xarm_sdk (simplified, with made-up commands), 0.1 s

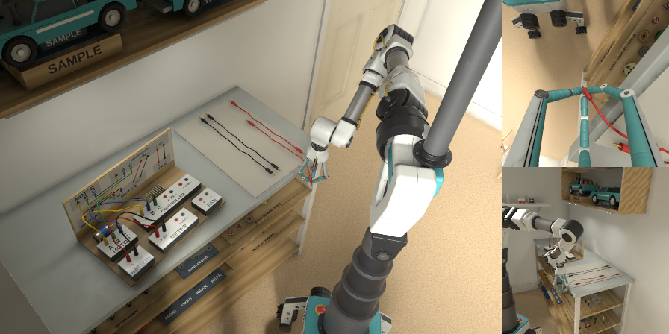R 213 -412 756, 1 -10 -99, 82 -57 6, 12, tips 0 -12 199, 12 4 198, -11 4 198. Base. Camera 284 821 2107, 9 -67 -73, -98 -19 4
arm.set_servo_cartesian([212.9, -411.8, 756.0, 176.3, 4.7, 54.9])
arm.set_gripper_position(56)
arm.move_thumb(0.0, -11.9, 199.4)
arm.move_index(11.8, 4.3, 198.1)
arm.move_middle(-11.4, 4.0, 198.1)
base.move(0.0, 0.0, 0.0)

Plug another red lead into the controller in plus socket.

arm.set_servo_cartesian([215.4, -411.6, 755.4, 176.6, 12.5, 54.4])
arm.set_gripper_position(120)
arm.move_thumb(0.0, -21.9, 199.4)
arm.move_index(19.8, 9.3, 198.1)
arm.move_middle(-19.4, 10.0, 198.1)
base.move(-0.1, 0.0, 0.0)
